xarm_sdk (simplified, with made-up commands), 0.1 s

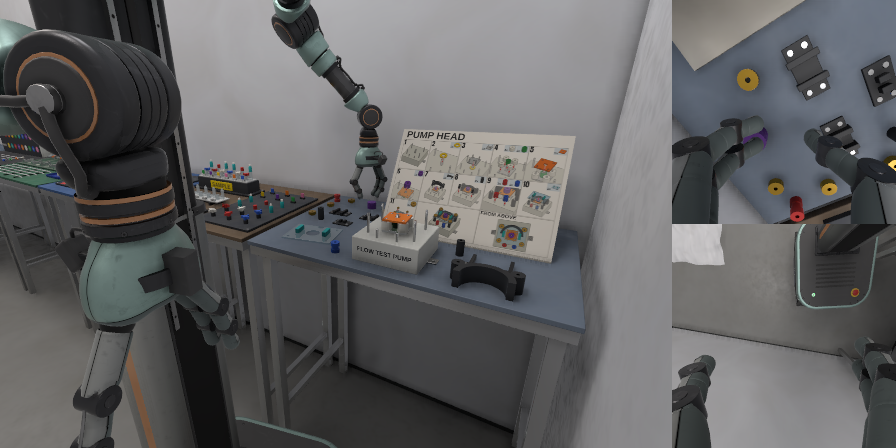R 182 -289 138, 0 0 -100, 0 100 0, 126, tips 0 -75 146, 12 74 147, -12 74 147. L 158 602 66, 0 -1 -100, -71 -70 1, 37, tips 0 28 146, 12 -27 146, -12 -27 147. Base. Camera 392 -471 374, -28 89 -35, 95 30 -2
right.set_servo_cartesian([181.7, -288.8, 137.8, -180.0, 0.0, 180.0])
right.set_gripper_position(850)
right.move_thumb(0.0, -74.9, 145.6)
right.move_index(11.5, 73.6, 146.7)
right.move_middle(-11.5, 73.6, 146.7)
left.set_servo_cartesian([157.7, 601.6, 65.6, 179.7, -0.2, -45.4])
left.set_gripper_position(252)
left.move_thumb(0.0, 27.6, 145.5)
left.move_index(11.5, -26.8, 146.2)
left.move_middle(-11.5, -27.0, 147.0)
base.move(0.0, 0.0, 0.0)

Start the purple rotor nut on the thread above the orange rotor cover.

right.set_servo_cartesian([181.7, -289.1, 137.7, -180.0, -0.1, 180.0])
left.set_servo_cartesian([160.1, 635.9, 59.5, 180.1, 0.0, -38.4])
left.set_gripper_position(255)
left.move_thumb(0.0, 27.9, 145.6)
left.move_index(11.5, -26.7, 146.2)
left.move_middle(-11.5, -27.6, 146.6)
